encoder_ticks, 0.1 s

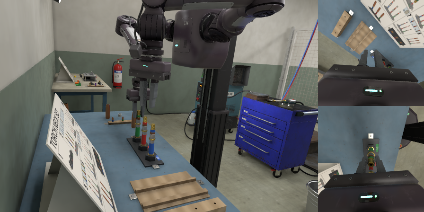R joints 91 -3 -115 94 -66 -1 91, 362 67 140, 0 -1 -100, -100 -9 0, 26. L joints 119 70 -122 101 -84 9 -23, 449 400 285, 0 0 -100, 63 -78 0, 20. Torso joints 828. Base. Camera 665 958 434, -40 -88 -25, -92 39 8
3081,2015,742,3115,1300,2039,3087,26,3405,2848,659,3195,1094,2145,1788,20,828,0,0,2048

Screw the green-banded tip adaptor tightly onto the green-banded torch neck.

3124,1994,701,3126,1347,2070,2798,26,3407,2848,660,3196,1093,2145,1788,20,828,0,0,2048
